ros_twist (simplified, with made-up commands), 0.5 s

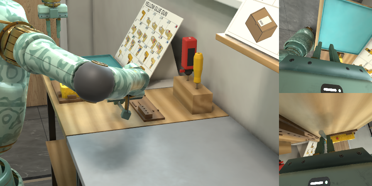R 423 -239 51, 26 74 -62, -95 32 -1, 10. L 443 259 161, 0 0 -100, 94 -33 0, 25. Base. Camera -347 -1388 616, 56 75 -36, 81 -59 2

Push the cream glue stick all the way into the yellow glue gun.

right_twist: {linear: {x: -0.015, y: 0.010, z: -0.015}, angular: {x: 0.00, y: 0.00, z: -0.02}}
right_gripper: {position: 0.000}
left_twist: {linear: {x: 0.000, y: 0.000, z: 0.000}, angular: {x: 0.00, y: 0.00, z: 0.00}}
left_gripper: {position: 0.025}
cmd_vel: {linear: {x: 0.000, y: 0.000}, angular: {z: 0.000}}
